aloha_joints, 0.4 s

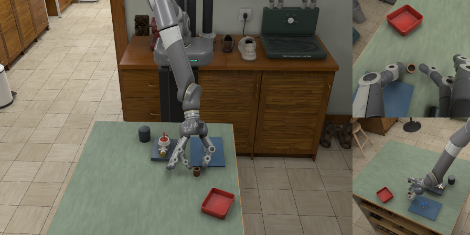R joints 10 50 23 110 32 -26 49, 733 120 52, 66 13 -74, 28 -95 9, 36, tips 0 -30 176, 30 104 172, 0 29 178, -30 104 173. Torso joints 827. Camera 1872 132 996, -84 -7 -54, -6 100 -2
[0.167, 0.879, 0.403, 1.921, 0.563, -0.455, 0.862, 0.24, 0.000, -0.030, 0.176, 0.030, 0.104, 0.172, 0.000, 0.029, 0.178, -0.030, 0.104, 0.173, 0.827]

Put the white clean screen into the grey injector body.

[0.414, 0.818, 0.604, 2.072, 0.260, -0.377, 0.837, 0.32, 0.000, -0.037, 0.176, 0.030, 0.123, 0.158, 0.000, 0.035, 0.178, -0.030, 0.122, 0.159, 0.827]
